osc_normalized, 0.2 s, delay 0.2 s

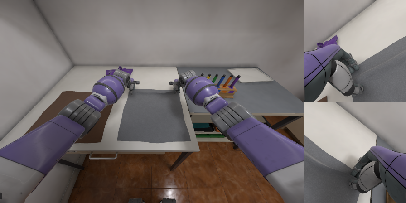R 707 -170 814, 1 0 -100, 100 -1 1, 9, tips 15 36 123, 21 59 124, 4 61 125, -12 57 122. L 713 147 815, 1 0 -100, -100 0 -1, 36, tips 15 -21 124, 24 -72 125, 7 -73 125, -10 -40 66. Base. Head 0 49. Camera 158 0 1328, 66 0 -75, 0 -100 0

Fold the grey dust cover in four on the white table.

[0.005, 0.000, -0.007, 0.000, 0.000, 0.000, 1.00, -0.001, 0.013, -0.002, 0.000, -0.009, -0.009, 0.005, -0.010, -0.004, 0.000, 0.000, 0.000, 0.000, 0.000, 0.000, 0.000, 0.000, 0.000, 0.55, -0.001, -0.012, 0.000, 0.000, 0.019, 0.000, 0.000, 0.022, 0.000, 0.000, 0.000, 0.000, 0.000, 0.000, 0.000, 0.000, 0.000]
